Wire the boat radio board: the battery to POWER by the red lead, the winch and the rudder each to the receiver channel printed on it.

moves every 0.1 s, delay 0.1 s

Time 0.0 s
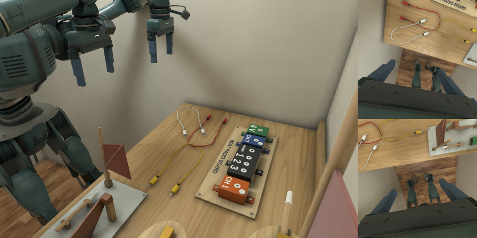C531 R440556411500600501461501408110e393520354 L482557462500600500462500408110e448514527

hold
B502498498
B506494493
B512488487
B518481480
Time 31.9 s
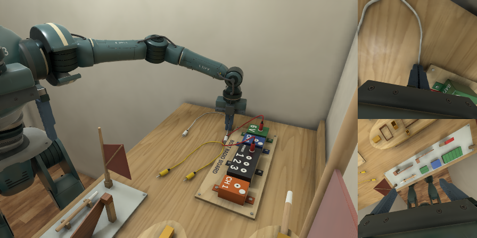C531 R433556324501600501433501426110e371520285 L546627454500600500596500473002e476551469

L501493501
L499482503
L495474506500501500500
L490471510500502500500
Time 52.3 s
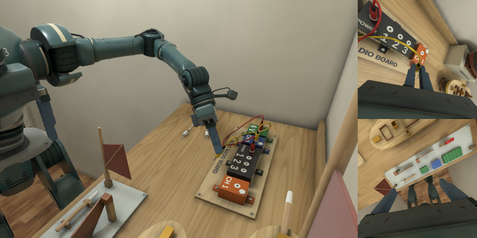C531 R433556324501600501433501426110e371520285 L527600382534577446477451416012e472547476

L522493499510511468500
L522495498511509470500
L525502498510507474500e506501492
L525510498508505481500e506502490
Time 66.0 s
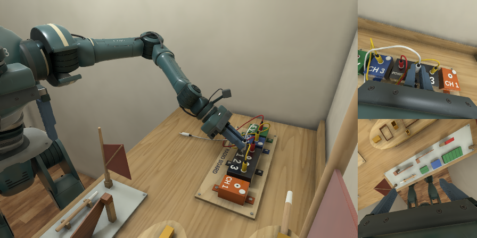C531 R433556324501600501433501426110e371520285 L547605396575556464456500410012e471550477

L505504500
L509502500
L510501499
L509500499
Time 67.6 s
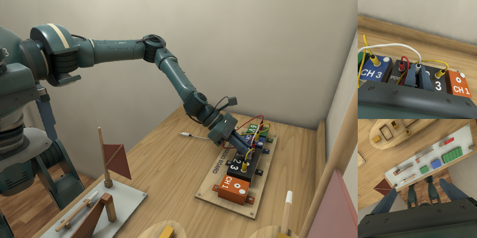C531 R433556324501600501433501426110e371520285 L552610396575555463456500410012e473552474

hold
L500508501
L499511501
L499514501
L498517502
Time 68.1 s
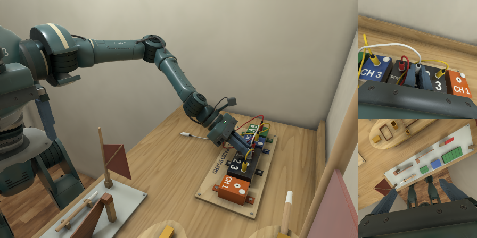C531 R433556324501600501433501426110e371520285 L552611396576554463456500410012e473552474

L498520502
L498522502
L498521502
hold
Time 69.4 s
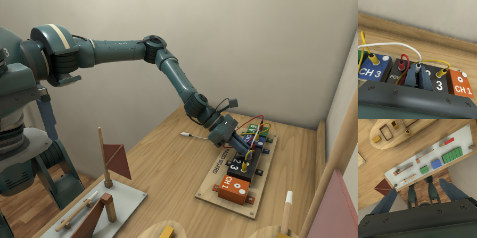C531 R433556324501600501433501426110e371520285 L552612396574556464456500410012e473552473

L501497499499500499510
L500498500
L499502501500500500500
L500503501
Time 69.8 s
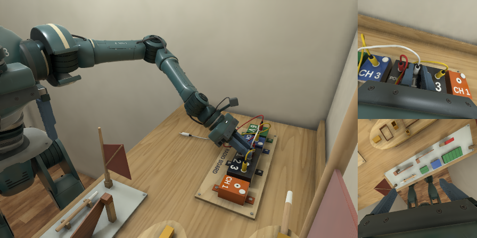C531 R433556324501600501433501426110e371520285 L552611395574556463456500410021e473552473

hold
hold
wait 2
L499499501
L496497503
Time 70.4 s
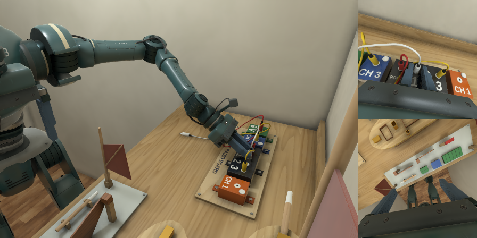C531 R433556324501600501433501426110e371520285 L552612396574556463456500410021e473552473

L488491508
L481487514501500502500
L478487520504499509500
L476490523507499517510
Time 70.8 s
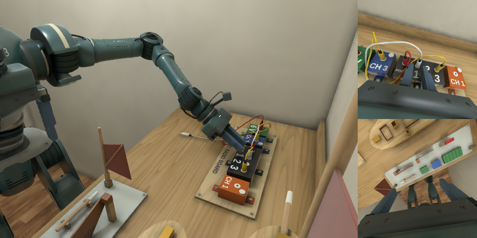C531 R433556324501600501433501426110e371520285 L546608400573559465456500410022e470550478

L476494524509500523500
L477497525510500527500
L479499525511500528500
L479501525511499528500
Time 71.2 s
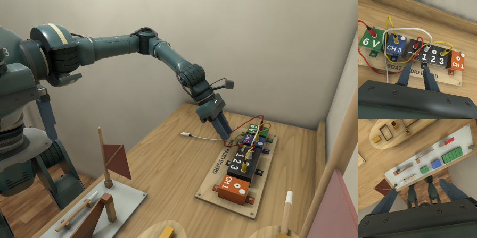C531 R433556324501600501433501426110e371520285 L535605411547584474458496409032e465547484

L479502525512499528500
L480501526512499528500
L479502526513499528500
L479502526513498528500
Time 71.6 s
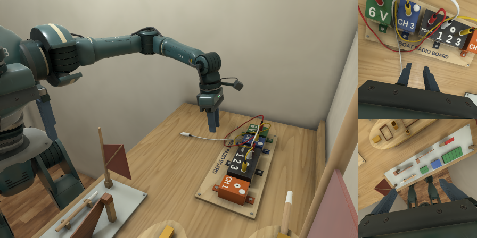C531 R433556324501600501433501426110e371520285 L526606422509599490462494408032e468547481

L480504526513498528500e515499480
L480506526514499527500e515499479
L480511525514499526500
L480516523513499525500
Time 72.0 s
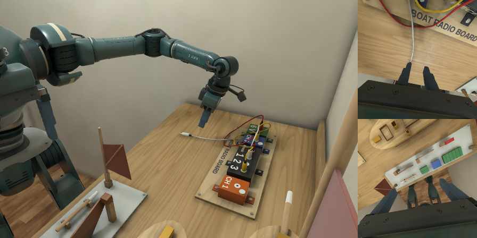C531 R433557324501600501433501426110e371520285 L517608433467594509465497406032e474546473

L484519518510499518500
L489520511505500508500
L494516505502500502500
L497508502
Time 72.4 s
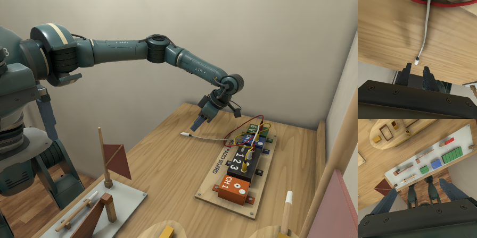C531 R433556324501600501433501426110e371520285 L510615440447583518467500406032e477550466

L500503500500500500500
hold
L500500500
hold
L500500500500500500494
L498501501
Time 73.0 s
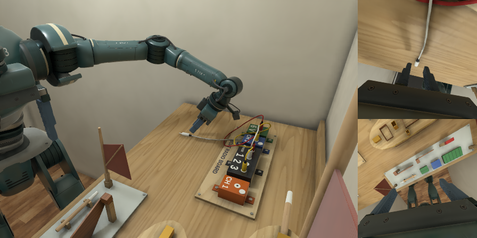C531 R433556324501600501433501426110e371520285 L510617440447583519467500406032e477551466

L494503502
L489508504
L484514506
L486516505
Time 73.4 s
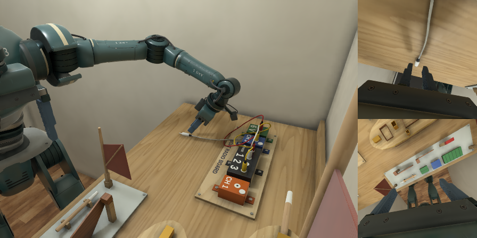C531 R433556324501600501433501426110e371520285 L507619441447583519467500406026e476551469

L491516503
L496512501
L499507500
L500503500500501500500
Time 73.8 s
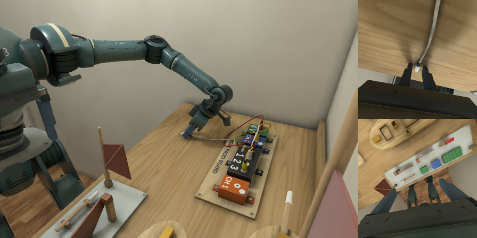C531 R433556324501600501433501426110e371520285 L503625442447583519467500406026e474552471

hold
hold
L500502500500500500474
hold
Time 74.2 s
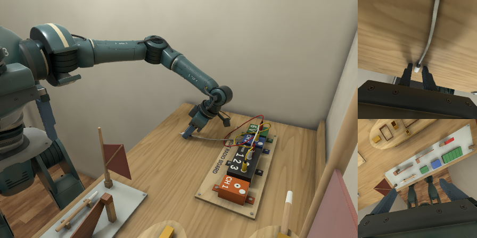C531 R433556324501600501433501426110e371520285 L503625442447583519466500406026e475552471

hold
hold
hold
hold
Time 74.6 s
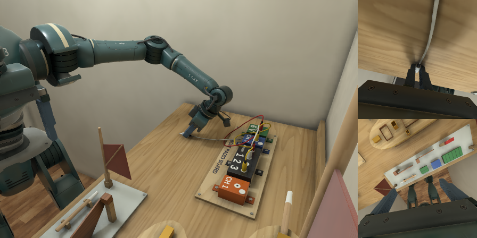C531 R433556324501600501433501426110e371520285 L503625442447583519466500406011e475552471

hold
L500499501
L501493499499500499500
L503480494498500498500
L506470486495501496500
L511467475488502490500
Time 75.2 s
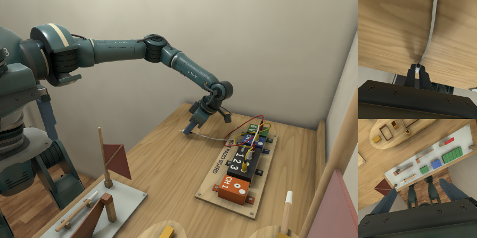C531 R433556324501600501433501426110e371520285 L504620440449584517466499406011e474551472

L514469467483503485500
L516474462481505481500
L517480460480505480500
L518485459480505479500
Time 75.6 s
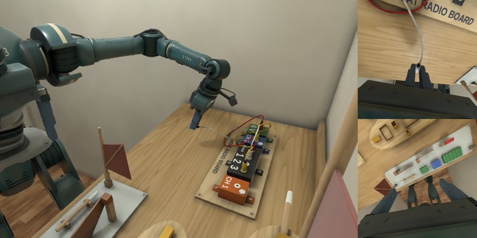C531 R433556324501600501433501426110e371520285 L510607426472596497458485410011e471547477

L518487458481505478500
L518488458482505477500
L518489458483505477500
L518490458484505476500
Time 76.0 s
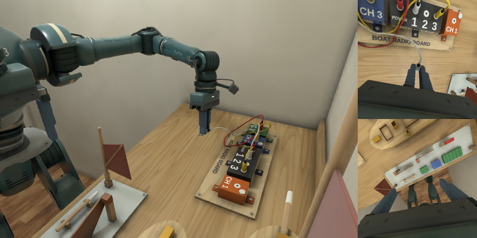C531 R433556324501600501433501426110e371520285 L519602408504596472445479419011e469547480

L518491458485505475500
L518492458486504475500
L519493457486503474500
L518495457488503474500e509502489
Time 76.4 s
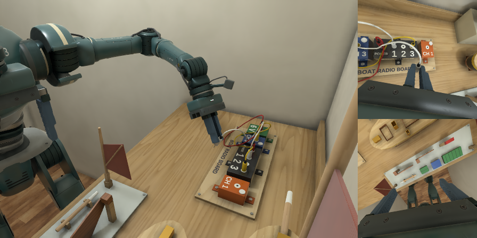C531 R433556324501600501433501426110e371520285 L527598389535580452433486427011e469547480

L517499456489503476500e513504481
L517506456492502481500e517508472
L515513462495500488500
L510516477
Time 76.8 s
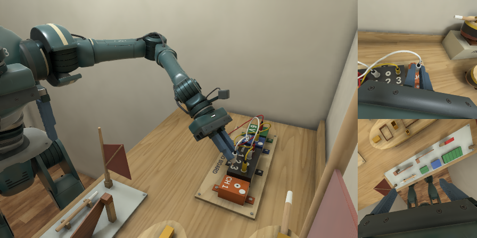C531 R433556324501600501433501426110e371520285 L535598370555558440427499431011e474549472

L505515491
L502510498
hold
hold
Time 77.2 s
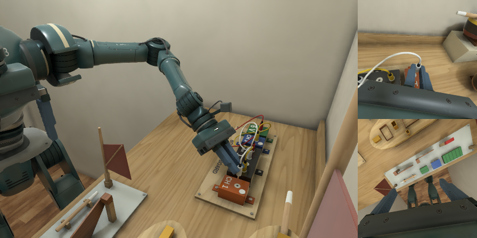C531 R433556324501600501433501426110e371520285 L537603366557556440428500431011e477553466

hold
hold
L500504500
L500507500
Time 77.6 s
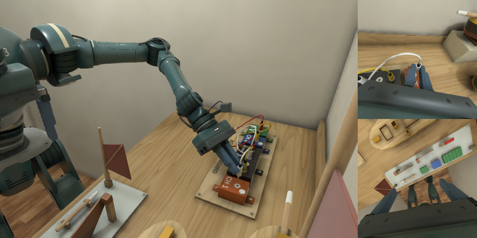C531 R433556324501600501433501426110e371520285 L537603366557556440428500431011e477553466

L501510501
L501510501
L500510500
L500508500
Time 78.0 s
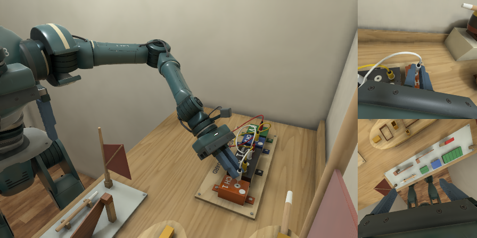C531 R433556324501600501433501426110e371520285 L537607367557556440428500431011e477554465

L500507500
L500507500
L500508501
L500509501
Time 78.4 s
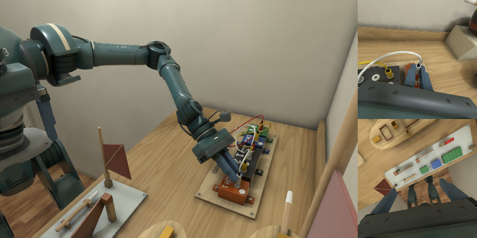C531 R433556324501600501433501426110e371520285 L537610366558555440428500431011e478555464

L500509501
hold
hold
L500509501
L499512502
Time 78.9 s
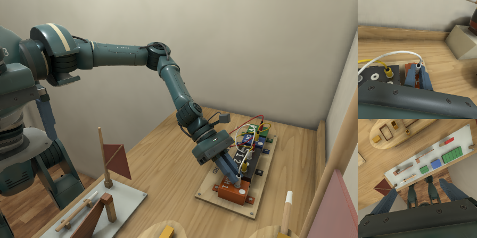C531 R433556324501600501433501426110e371520285 L537611366558555440428500431011e477556464

L499514502
L499517502
L498518502
L498518503
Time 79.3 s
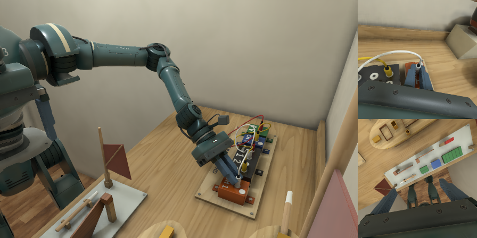C531 R433556324501600501433501426110e371520285 L537612366558554439428500431011e477557464

L498519503
hold
hold
L499513502
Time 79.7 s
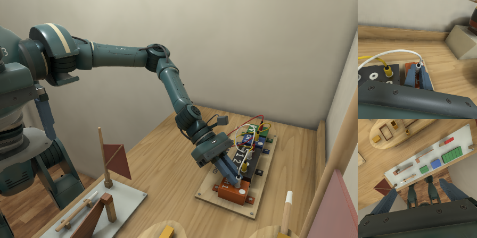C531 R433556324501600501433501426110e371520285 L537612366559552439428500431011e477558464

L500507501
L500502500
L500499499
L501497499
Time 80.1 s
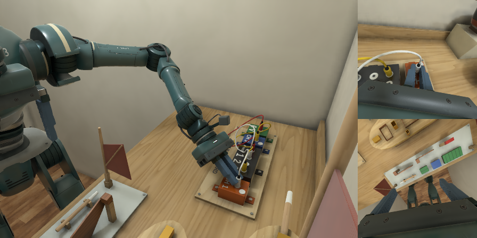C531 R433557324501600501433501426110e371520285 L537612366558555440428500431011e477557464

L501496499
hold
hold
L500497499499500499511
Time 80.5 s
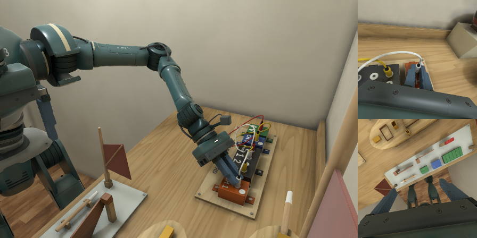C531 R433556324501600501433501426110e371520285 L537612366557557441428500431011e478556464

L500498499
hold
L500503501
hold
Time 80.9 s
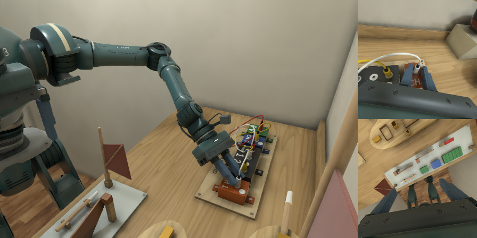C531 R433556324501600501433501426110e371520285 L537611366558556440428500431022e478556464

hold
hold
hold
L499499501
L497496503
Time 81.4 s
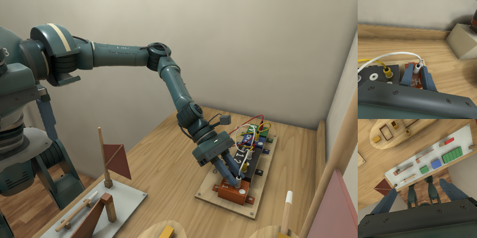C531 R433556324501600501433501426110e371520285 L537612366558556440428500431022e478557464

L492486509
L488474514
L486459515
L486449515500500500538
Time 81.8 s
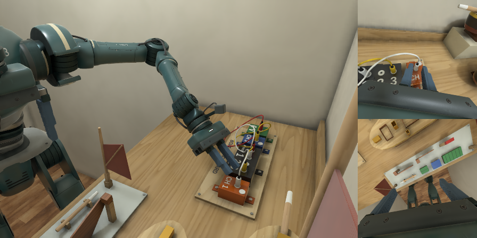C531 R433556324501600501433501426110e371520285 L533603370558556440428500430022e476554469

L490451511
L493459507
L496474504500501500500
L499487502
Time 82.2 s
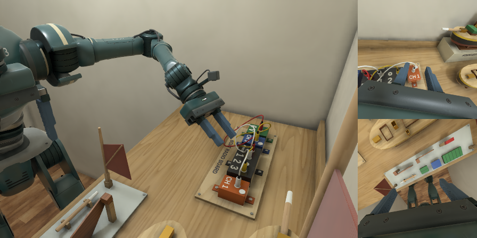C531 R433556324501600501433501426110e371520285 L529584375557556440428500431045e471548477

L500495500
hold
hold
hold
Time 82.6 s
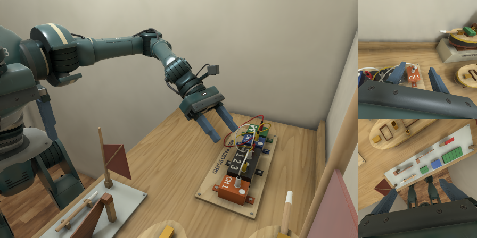C531 R433556324501600501433501426110e371520285 L529582375557556440428500431060e470547478

hold
hold
hold
hold
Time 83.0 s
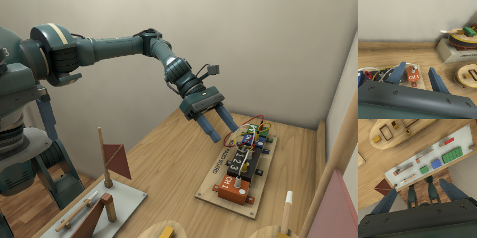C531 R433556324501600501433501426110e371520285 L529582375557556440428500431060e470547478

hold
hold
hold
hold
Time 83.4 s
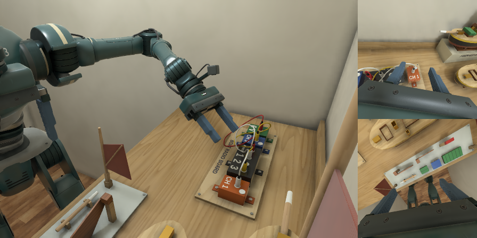C531 R433556324501600501433501426110e371520285 L529582375557556440428500431060e470547478

done
